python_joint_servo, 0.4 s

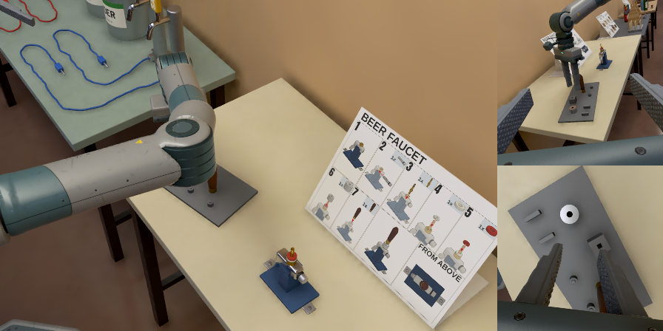R joints 88 16 -102 84 -92 72 4, 659 -6 109, 6 8 -99, 91 -42 2, 46. L joints -22 50 43 125 129 -69 122, 409 358 328, 43 -89 -16, -90 -42 -9, 128. Torso joints 805. Base. Camera 143 -991 1209, 40 55 -73, 81 -59 0
right.servo_j([1.541, 0.272, -1.778, 1.468, -1.604, 1.251, 0.071])
right.gripper.move(0.046)
left.servo_j([-0.384, 0.870, 0.749, 2.177, 2.258, -1.205, 2.136])
left.gripper.move(0.128)
torso.move(0.805)
base.move(0.000, 0.000, 0.000)

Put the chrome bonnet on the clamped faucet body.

right.servo_j([1.501, 0.080, -1.798, 1.242, -1.568, 1.325, -0.008])
left.servo_j([-0.384, 0.870, 0.749, 2.181, 2.256, -1.202, 2.139])
